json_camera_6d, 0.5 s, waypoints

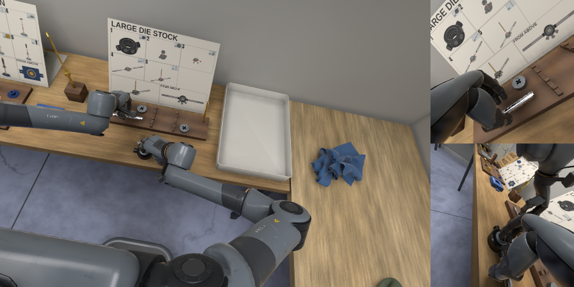R -236 45 899, -26 36 90, -74 -67 5, 59, tips 17 9 123, 27 83 125, 6 85 125, -13 40 67. L -354 -122 939, -18 46 87, -6 88 -47, 27, tips 17 -25 124, 26 -69 124, 6 -68 125, -13 -40 66. Base. Camera 882, 18 -46 -87
{"right": {"position": [-0.236, 0.045, 0.899], "rotation": [-0.625, 0.647, -0.437, -0.736, -0.675, 0.054], "gripper": 0.059, "thumb": [0.017, 0.009, 0.123], "index": [0.027, 0.083, 0.125], "middle": [0.006, 0.085, 0.125], "ring": [-0.013, 0.040, 0.067]}, "left": {"position": [-0.354, -0.122, 0.939], "rotation": [0.982, 0.137, 0.133, -0.059, 0.879, -0.473], "gripper": 0.027, "thumb": [0.017, -0.025, 0.124], "index": [0.026, -0.069, 0.124], "middle": [0.006, -0.068, 0.125], "ring": [-0.013, -0.040, 0.066]}, "base": [0.000, 0.000, 0.000]}

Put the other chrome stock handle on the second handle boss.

{"right": {"position": [-0.237, 0.051, 0.908], "rotation": [-0.628, 0.645, -0.436, -0.742, -0.665, 0.085], "gripper": 0.063, "thumb": [0.017, 0.009, 0.123], "index": [0.028, 0.091, 0.124], "middle": [0.006, 0.086, 0.125], "ring": [-0.013, 0.041, 0.066]}, "left": {"position": [-0.356, -0.124, 0.944], "rotation": [0.982, 0.137, 0.132, -0.058, 0.878, -0.475], "gripper": 0.027, "thumb": [0.017, -0.025, 0.124], "index": [0.025, -0.069, 0.125], "middle": [0.006, -0.068, 0.125], "ring": [-0.013, -0.040, 0.066]}, "base": [0.000, 0.000, 0.000]}
